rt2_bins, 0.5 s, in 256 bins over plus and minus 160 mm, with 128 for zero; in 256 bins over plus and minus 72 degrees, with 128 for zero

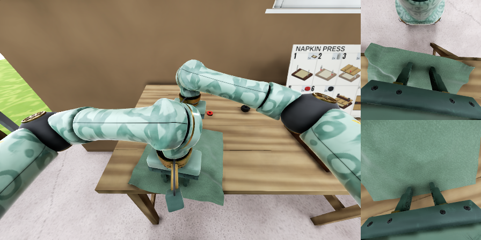R 590 -52 14, 0 0 -100, 25 97 0, 44. L 390 1 15, 0 1 -100, 24 97 1, 45. Base. Head -3 41. Camera 248 -4 358, 75 -4 -66, -5 -100 0

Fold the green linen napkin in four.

0 128 128 125 128 128 128 153 128 128 125 128 128 128 151 128 128 128 128 128
